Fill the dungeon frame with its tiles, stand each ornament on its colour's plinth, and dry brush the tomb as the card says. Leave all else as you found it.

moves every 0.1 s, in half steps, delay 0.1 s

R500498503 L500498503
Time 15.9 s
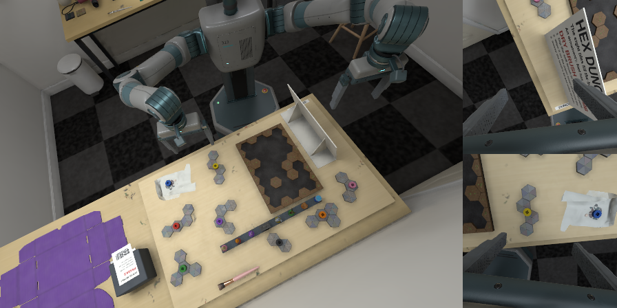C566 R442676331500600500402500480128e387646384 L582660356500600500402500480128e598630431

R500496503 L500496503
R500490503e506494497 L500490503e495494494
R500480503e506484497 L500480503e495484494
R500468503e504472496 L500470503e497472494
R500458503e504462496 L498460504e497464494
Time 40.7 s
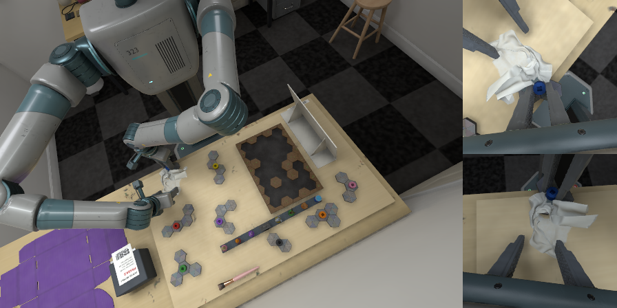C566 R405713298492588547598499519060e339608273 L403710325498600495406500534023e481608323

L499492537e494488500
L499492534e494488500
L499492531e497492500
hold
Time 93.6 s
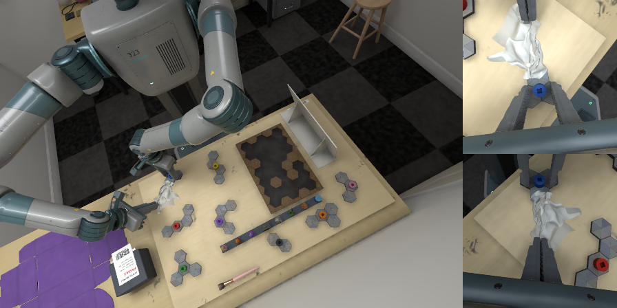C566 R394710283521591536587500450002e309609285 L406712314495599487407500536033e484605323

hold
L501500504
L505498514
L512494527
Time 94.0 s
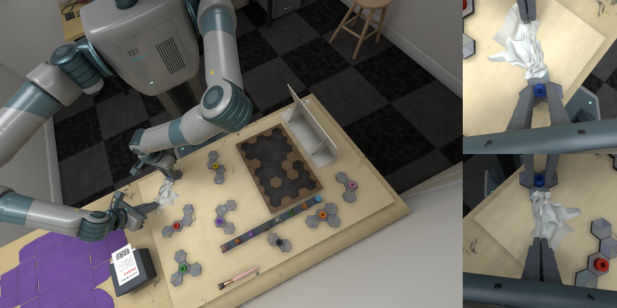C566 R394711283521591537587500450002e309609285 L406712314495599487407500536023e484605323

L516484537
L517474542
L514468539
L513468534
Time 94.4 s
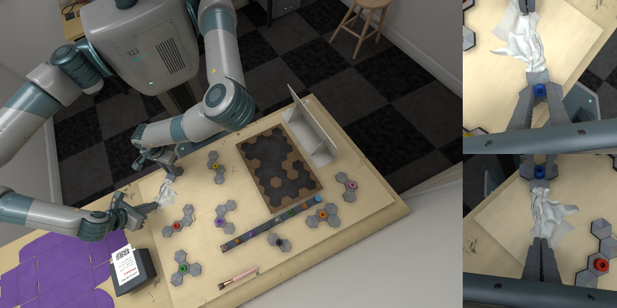C566 R394710283521591537587500450002e309609285 L408710319495599487407500536023e486604324

hold
L505488511
hold
hold
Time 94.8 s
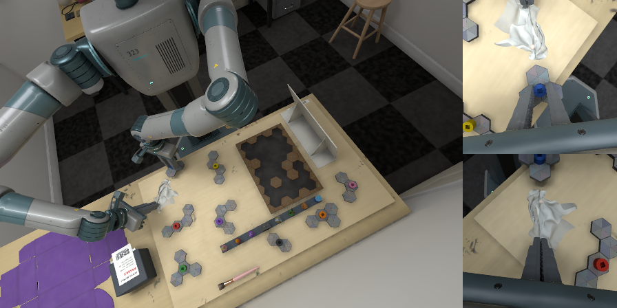C566 R394710283521591536587500450002e309609285 L409706323495599487407500536023e488601324

hold
R513496505497488500500 L503480503
R524496508496474501500 L507464504
R538494511494458503500 L522454506500498500500
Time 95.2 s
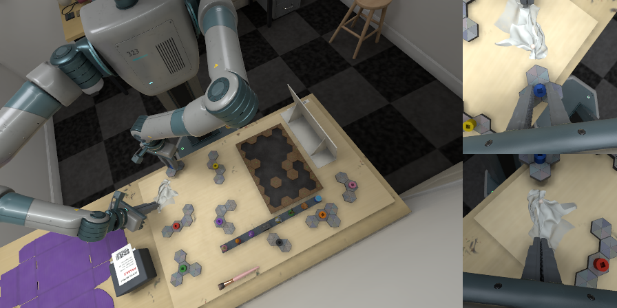C566 R394710283520591537587500451002e310609284 L409706323495599487407500536023e488600324

R545496513494450503500 L543458511500496500500
R549496514493444501500 L576470517500492500500
R550496516493442501500 L604482523500490500500e595476529
R549496520493440501500 L631492528500488500500e620480541
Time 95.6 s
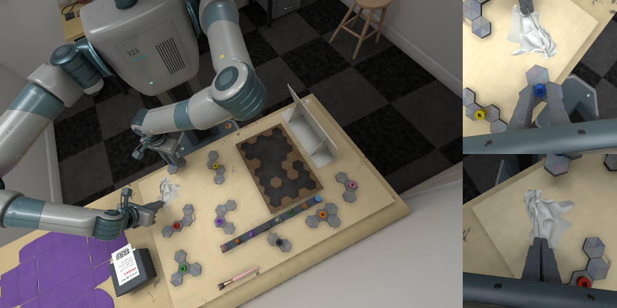C566 R401710285509592537597500476002e322608279 L415699324495599487406500534023e495595326

R549498523494440500500e596494471 L647498535500488500500e635482554
R547498524494438500500 L656498535500488500500
R546500526496438501500 L659498535501486499500
R544500527497438500500 L659498535501486499500
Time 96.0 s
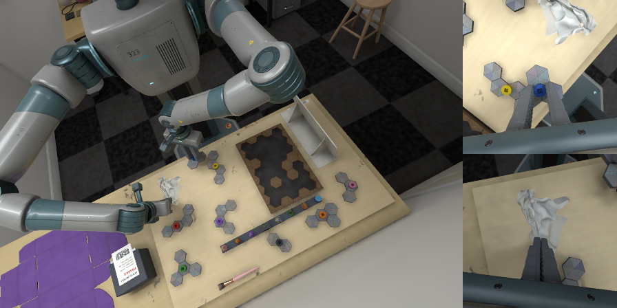C566 R409710288496594535599500512002e337607274 L439698329495599486404499528023e517592335

R540502528497440500500 L659500535500486497500e642488602
R536502529499442499500 L659500535500488497500e635486615
R532502531499444499500 L656498535500488497500e630484627
R529504531500446500500 L646498533501488499500
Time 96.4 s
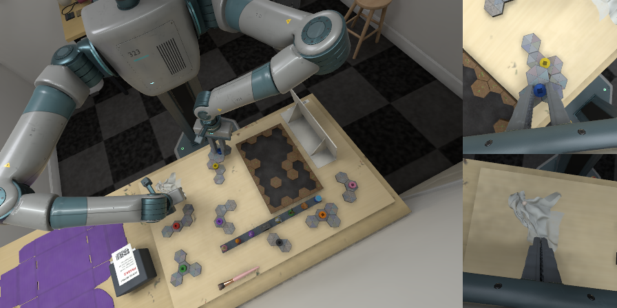C566 R416710292484594530589500546002e351607271 L466698334497599486402500520023e541590352

R527504532500448500500 L632502530500488500500e610522635
R522504529501454501500 L601520523500490500500e581542605
R516504523501464501500 L572538518
R508502514500478500500 L539546510500496497500
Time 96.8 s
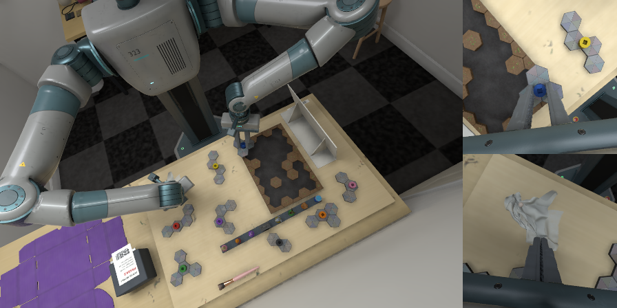C566 R421711297476594524571500571002e363607270 L489699339497599486401499514023e561592374

R503500506500490500500 L515542505e515550510
L501528501
hold
hold
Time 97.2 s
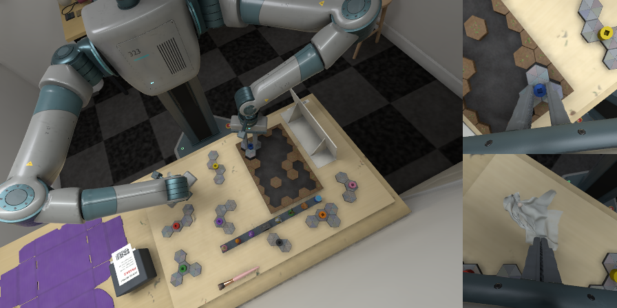C566 R422712299473594522563500577002e366607271 L494706340498599487401500512023e564600378

L499498501
hold
hold
hold
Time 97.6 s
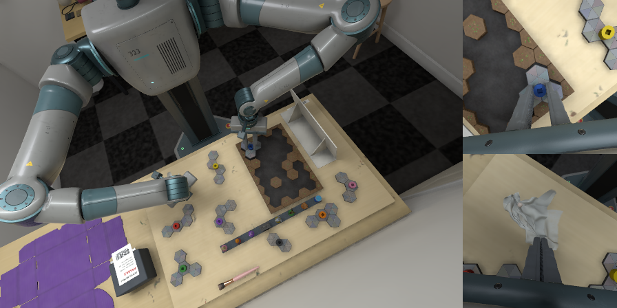C566 R422712299473594522563500577002e367608271 L494707340498599486401500512023e564601378

hold
R496498501 L496498501
hold
hold
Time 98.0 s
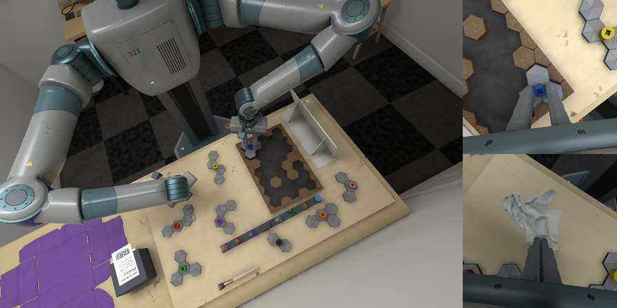C566 R422712299473594522563500577002e366608271 L494707340498599486401500512023e564601378

hold
L499498501
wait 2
L500500497
L502504496499502501500
L502508496
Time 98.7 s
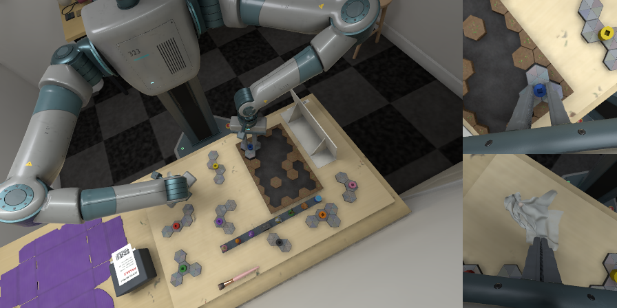C566 R422712299473594522563500577002e366607271 L493707340498599486401500512023e564601378

L501512499
L500514500
L499514501
hold
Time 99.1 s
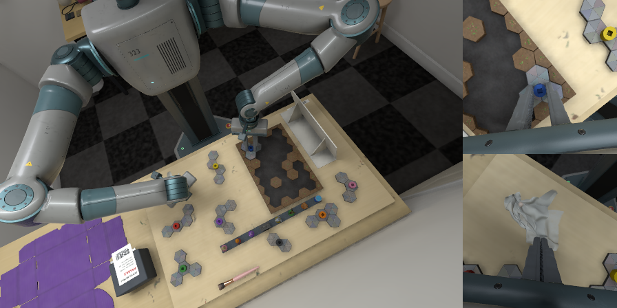C566 R422712299473594522563500577002e366607271 L494709339498599486401500513023e565603378

hold
hold
R499500501500500500532 L499500501500500500514
L499500501500500500509
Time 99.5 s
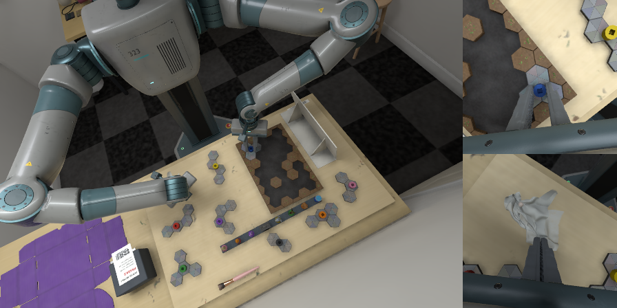C566 R422712299473594522563500577002e366607271 L494710339498599486401500513023e564604378

hold
hold
L499494501
L499480501
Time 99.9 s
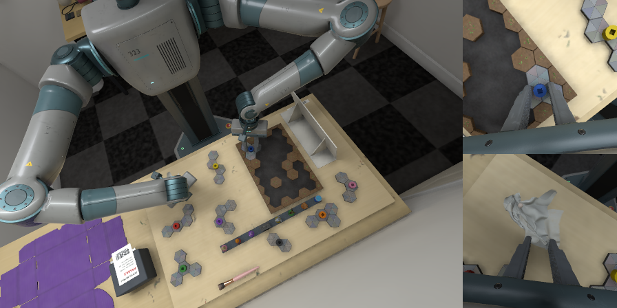C566 R422712299473594522563500577034e366608271 L494710339498599486401500513032e564604378

R500496503 L500462500
R500486503 L507444493
R499474501 L516438482501500499510
R499462501 L535446462
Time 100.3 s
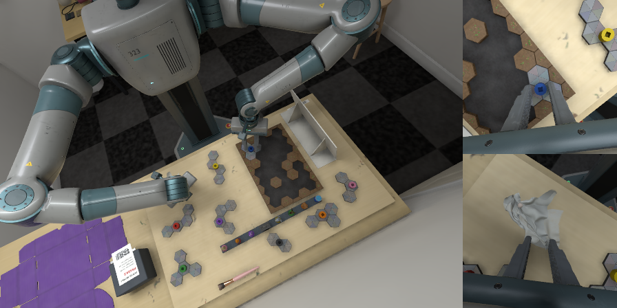C566 R422711299473594522563500577034e366607271 L494705339498599486401500513032e565600379

R499456499 L554464441504498499500e500460514
R497452494 L575482416e498474510
R498446483 L591492398506498500500
R497436473e487460504 L601496389507498499500
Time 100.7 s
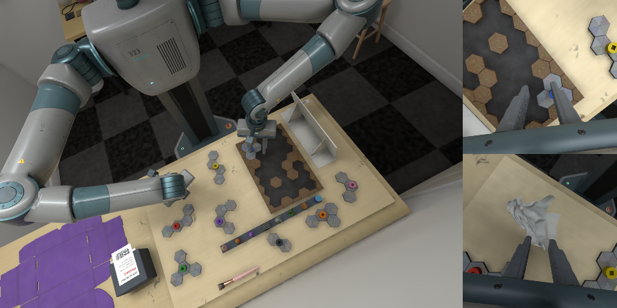C566 R422705298473594522563500577034e364603271 L502698330498599488401500512042e565593382

R495428466 L603496387507498499500
R495434469 L603498387506496497500
R497450476 L603498387504496499500
R496472487 L604498386504498499500e475526450
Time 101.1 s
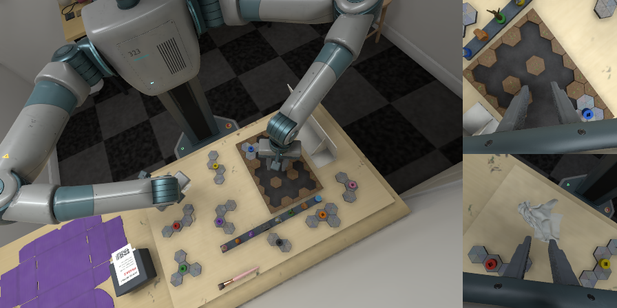C566 R421694293474594522563500577034e361596272 L520698311498600493401499511042e564593380

L604498386506498497500
L604498386504498496500
L600500387504498496500
L593500397504498496500e442548415
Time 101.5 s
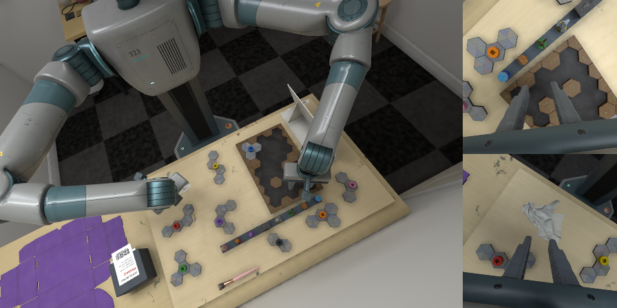C566 R421690291473594522564500577034e360595272 L538698292498600496400499510042e559598371

L582506409503498497500e436548414
L563520430503498497500e439556426
L547538451e447560440
L526546473e460556455
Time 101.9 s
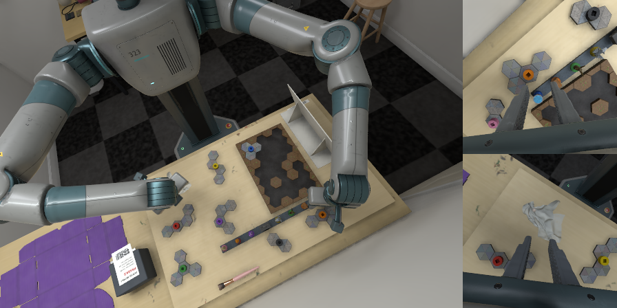C566 R421690291473594522563500577034e360595272 L552699275498600499400498508042e550605358

R500498503 L513542488e473546471
L503528497
hold
hold
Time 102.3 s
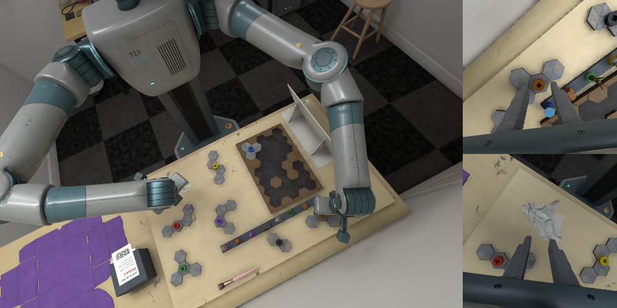C566 R421690291473594522563500577034e360595272 L556706271499600500400499508042e546613353

hold
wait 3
L498498504
hold
hold
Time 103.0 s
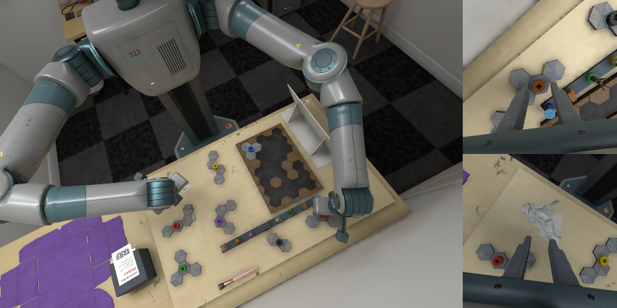C566 R421690291473594522563500577034e360595272 L556706271500600499400500508042e546613353

hold
L499508501501500499500
L500520500
L499528499
L501526499
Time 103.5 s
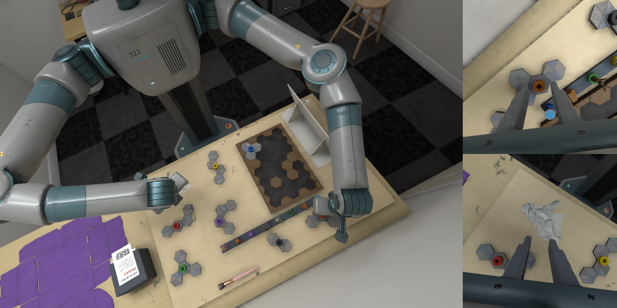C566 R421690291473594522563500577034e360595272 L556708271500600500400500508042e545614352

L499518501
L500510503500500500460
L497502503500500500460
L497500503500500500470
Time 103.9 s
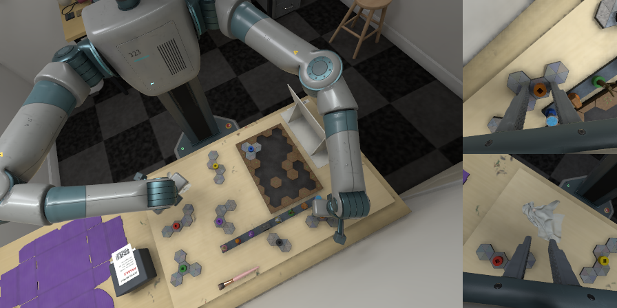C566 R421690291473594522563500577034e360595272 L557712271500600500400500508030e544617351

hold
L497496503
L498478504
L497454506500502500500
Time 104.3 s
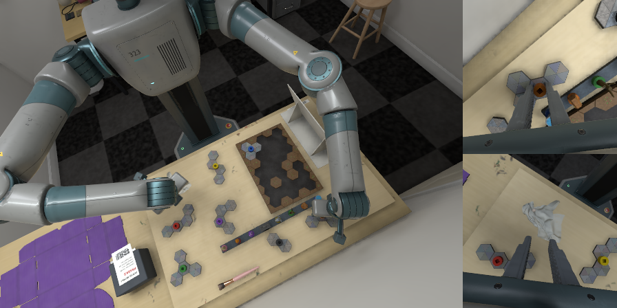C566 R421690291473594522563500577034e360595272 L556712271500600500400500508023e544617351

Re504506499 L495424515499516499500e518450516
L489408532500538500500e530434532
L482418560500570500500e549432555
L478440581501596501500e557448570
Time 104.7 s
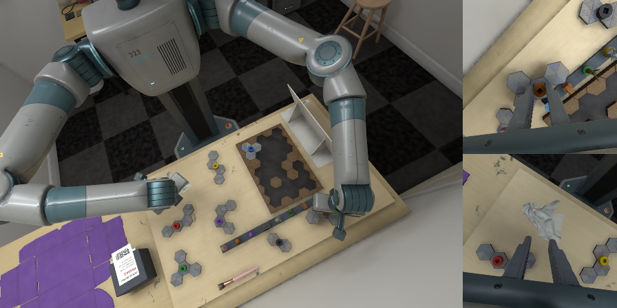C566 R421690291473594522563500577034e360595272 L555700273501600500402501521023e548609355

L474468595501614501500e560468576
L473486600501622501500e557482578
L471496601503624500500e550490574
L470498599503624500500e544494571
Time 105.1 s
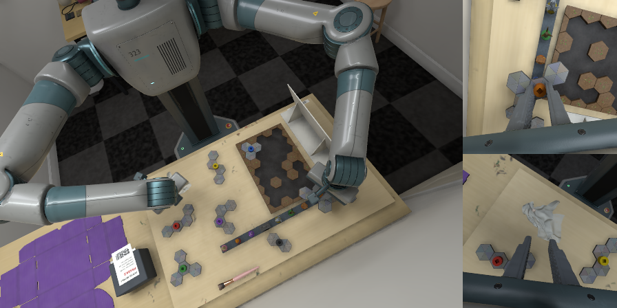C566 R421690291473594522563500577034e360595272 L551695288501600499435501576023e558601368

L468504598503620500500e540502569
L471514592501612501500e536508565
L476534574501590501500
L484552553501564501500
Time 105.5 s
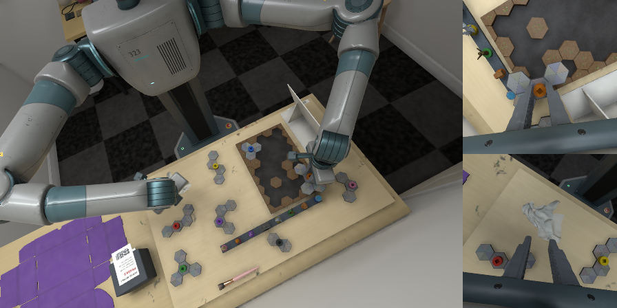C566 R421690291473594522564500577034e360595272 L547696304501600500498500600023e566600381

L491558528501536501500
L495552513
L497530503
hold
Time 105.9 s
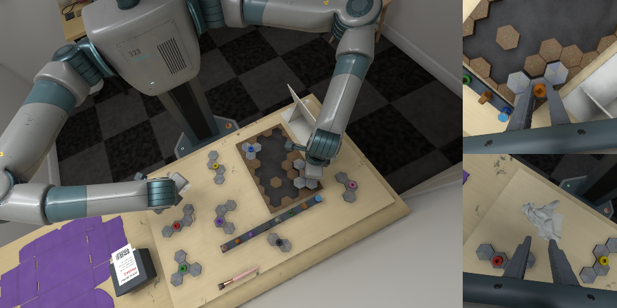C566 R421690291473594522563500577034e360595272 L545706309500600500520500598023e568605385

L497500503
hold
hold
hold
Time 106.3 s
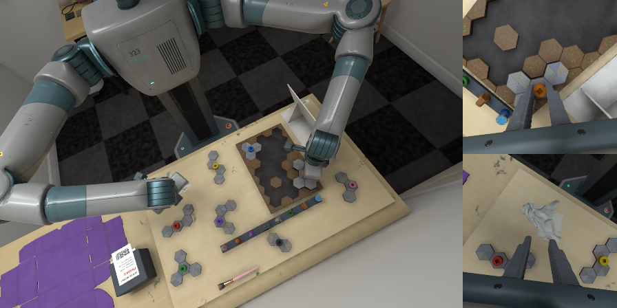C566 R421690291473594522563500577034e360595272 L545707309500600500520500598023e568606385

hold
hold
L497498500
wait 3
L499500501
L499502501
L499508501
L499512501
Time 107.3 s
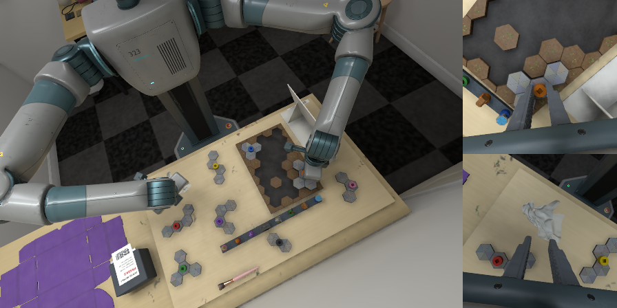C566 R421690291473594522563500577034e360595272 L545707309500600500520500598023e568606385

L499514501
L499514501
hold
L499504501
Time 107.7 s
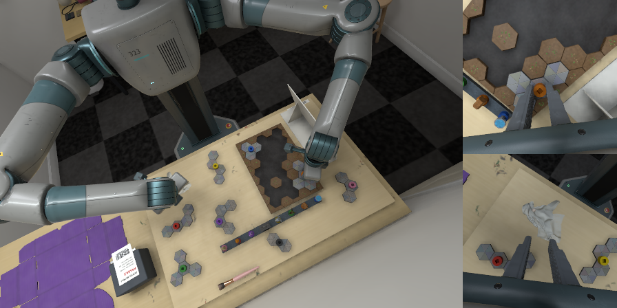C566 R421690292473594522563500577034e360595272 L545709309500600500520500598023e568608384

hold
hold
L499500501499500499515
R499498501 L499500501499500499509
hold
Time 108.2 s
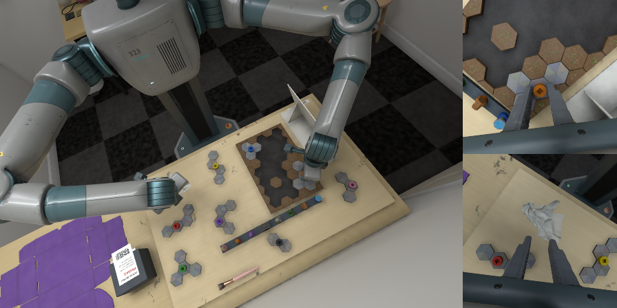C566 R421690291473594522563500577034e360595272 L545710309500600500520500598038e568608384

L497498503500500500500
L497488503
L499470501e497480497
L504444499500496500500
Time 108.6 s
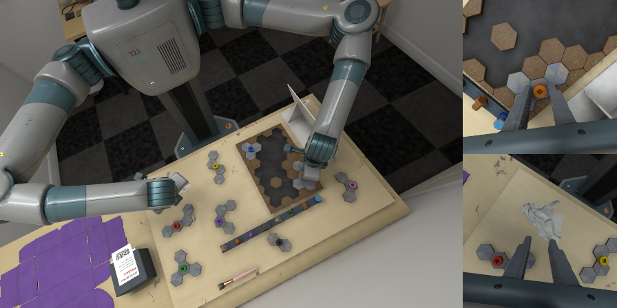C566 R421690291473594522563500577034e360595272 L545710309500600500520500598032e568608384

L516420496500490500500
L540414490500474500510
L571424483500456500500
L601448476500438500500
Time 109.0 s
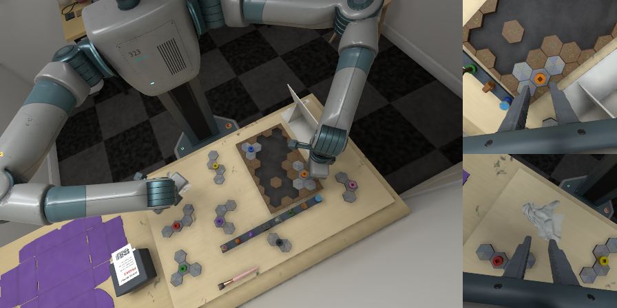C566 R421690291473594522563500577034e360595272 L549698308500600500511500599042e568602386

L626470467500424500500e492500480
L633488466500418500500
L629500465500420500500
L613510471500430497500
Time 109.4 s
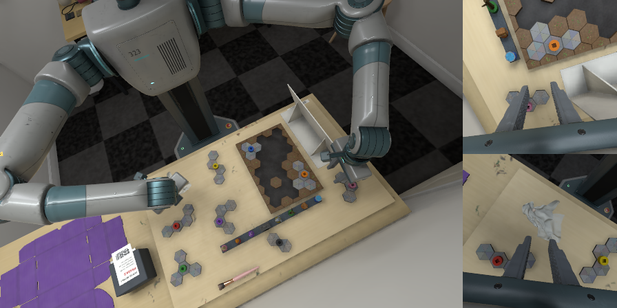C566 R421690291473594522563500577034e360595272 L570693303499600500468500595042e568601386

L590524476500444497500
L567540484500458497500
L544556489499472499500
L526560495499482499500e485542470
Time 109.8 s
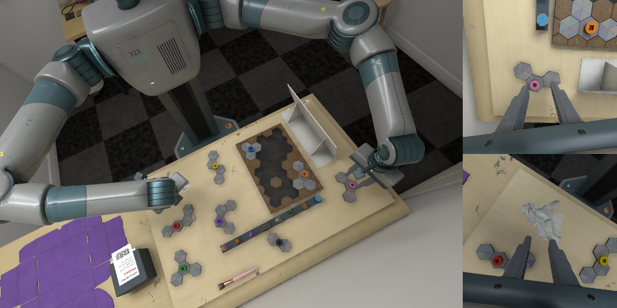C566 R421690291473594522563500577034e360595272 L585697299499600501440499580042e566606379

L511554498e487532477
L503536500
L499518501
hold
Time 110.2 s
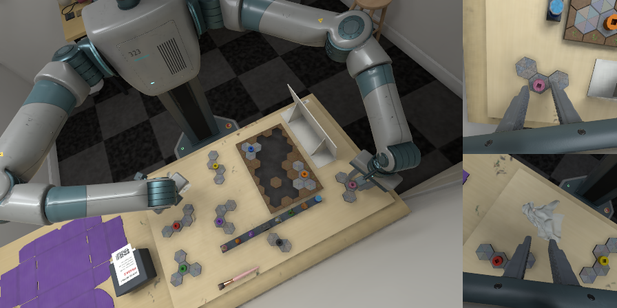C566 R421690291473594522563500577034e360595272 L588706298499600500435499576042e564612376

hold
hold
L497510500
L497520497499500499500
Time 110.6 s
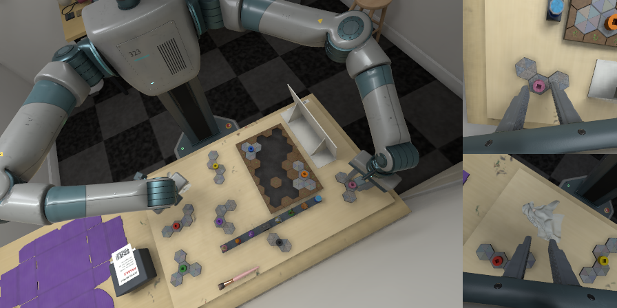C566 R421690291473594522563500577034e360595272 L588707298500600500435500576042e564612376

L497528497
L499524499
L499516501
L497508503500500500460
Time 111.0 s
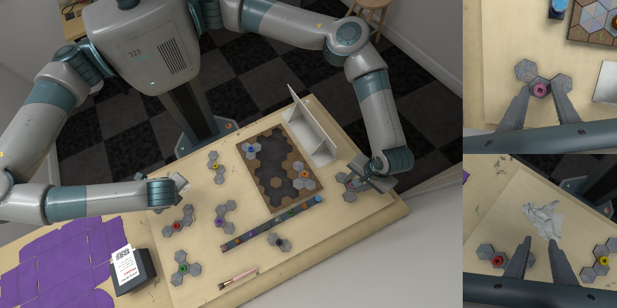C566 R421690291473594522563500577034e360595272 L588711297500600500435500576042e563615375

L497502503500500500460
L497500500500500500475
hold
L496496501
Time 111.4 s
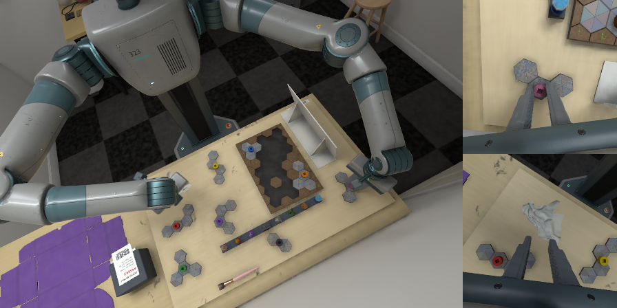C566 R421690292473594522563500577034e360595272 L588712297500600500435500576023e563616375

L497478503
L494456503500498500500
L484430501500488500500
L467418500501476499500
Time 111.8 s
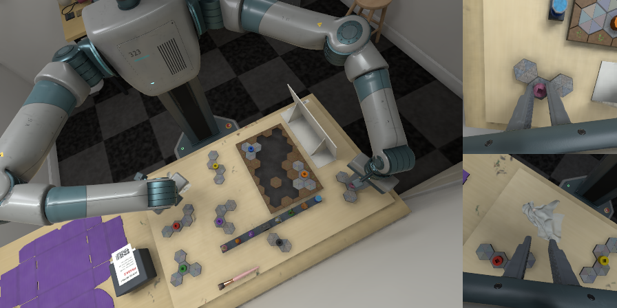C566 R421690291473594522563500577034e360595272 L587708297500600500435500576023e564614376

L435428498500450500500e500444503
L404450497500426500500
L380476495500408500500
L371490494501400501500
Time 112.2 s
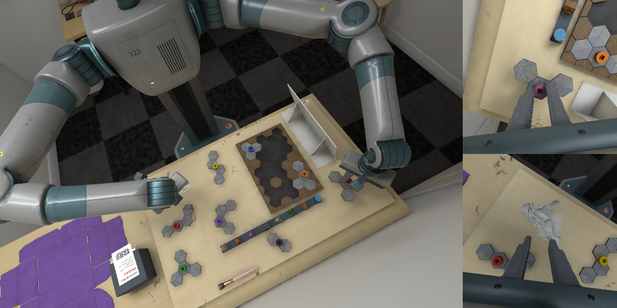C566 R421690292473594522563500577034e360595272 L576698297501600499415501553023e565605378

L369496494500398503500e481474471
L370498493500398503500e476472465
L369498494499398501500
L367498493500396500500
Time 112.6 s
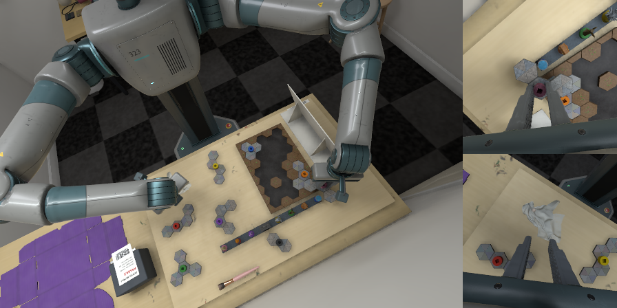C566 R421690291473594522563500577034e360595272 L555697295501600500400501496023e563599375

L367498493500394500500e462476451
L371498494500398503500e459480448
L380504495500406503500e466498455
L404522497500424503500e474522461
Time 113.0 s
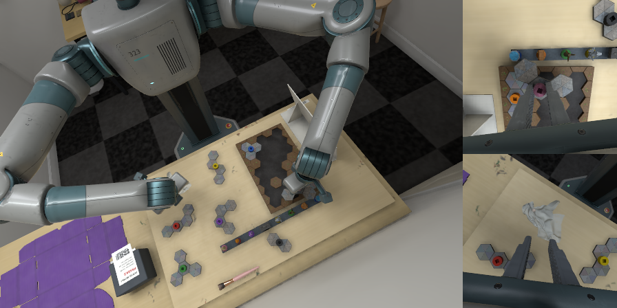C566 R421690291473594522563500577034e360595272 L533698293501600500420501440023e557594368

L429540498499444501500
L462552500499468501500
L482548501
L496530501500496500500
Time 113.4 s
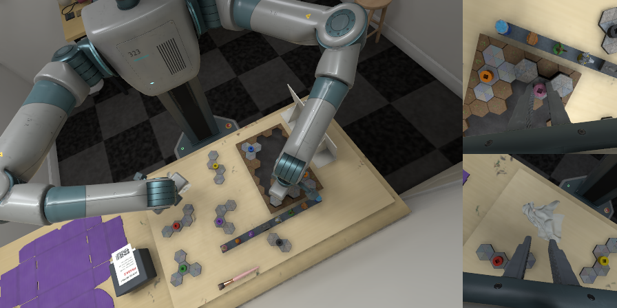C566 R421690291473594522563500577034e360595272 L522704293500600500442500418023e553597362

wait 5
L500498503
hold
hold
L500500503
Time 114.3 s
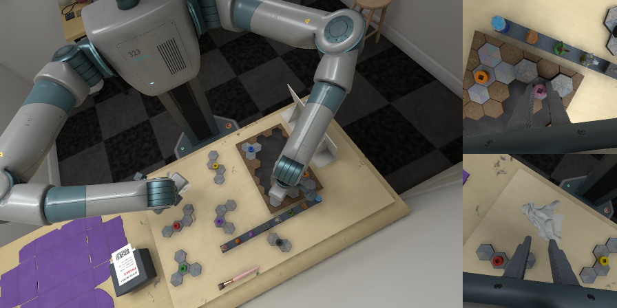C566 R421690291473594522563500577034e360595272 L522707293501600500443501418023e553600361

L500504503499500501500
L500508503
L500512503
L500512503
L500512503
